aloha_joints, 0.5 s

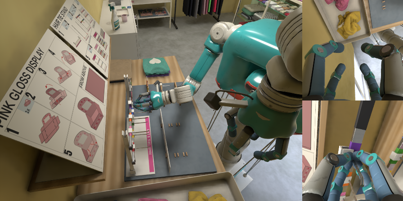R joints 19 9 -22 116 -46 -86 -102, 522 -293 292, 79 -55 -28, 8 54 -84, 0, tips 0 -7 123, 7 0 123, 0 7 123, -7 0 123. L joints 114 41 -75 62 -67 109 -40, 503 142 552, 0 0 -100, 0 -100 0, 42, tips 0 28 123, 28 0 123, 0 -28 123, -28 0 123. Torso joints 566. Base. Camera 750 185 861, -37 -58 -72, -82 57 -3
[1.992, 0.709, -1.307, 1.084, -1.175, 1.900, -0.699, 0.33, 0.000, 0.028, 0.123, 0.028, 0.000, 0.123, 0.000, -0.028, 0.123, -0.028, 0.000, 0.123, 0.324, 0.157, -0.379, 2.025, -0.806, -1.495, -1.779, 0.00, 0.000, -0.007, 0.123, 0.007, 0.000, 0.123, 0.000, 0.007, 0.123, -0.007, 0.000, 0.123, 0.566, 0.000, 0.000, 0.000]

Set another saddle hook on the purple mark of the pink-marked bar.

[1.992, 0.710, -1.307, 1.084, -1.174, 1.900, -0.698, 0.33, 0.000, 0.028, 0.123, 0.029, 0.000, 0.123, 0.000, -0.029, 0.123, -0.029, 0.000, 0.123, 0.293, 0.168, -0.393, 2.006, -0.817, -1.447, -1.732, 0.00, 0.000, 0.000, 0.120, 0.000, -0.002, 0.119, -0.001, 0.000, 0.119, 0.002, -0.002, 0.118, 0.566, 0.000, 0.000, 0.000]
